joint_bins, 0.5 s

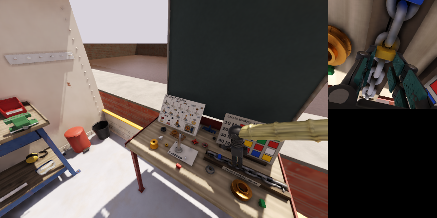R joints 122 42 34 112 -84 -68 -14, 658 -326 896, -8 -29 -95, 95 -31 1, 33. Torso joints 674. Base. Camera 134 23 1546, 83 21 -52, 25 -97 0

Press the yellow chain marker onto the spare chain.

132 130 130 130 130 124 126 118 128 128 128 128
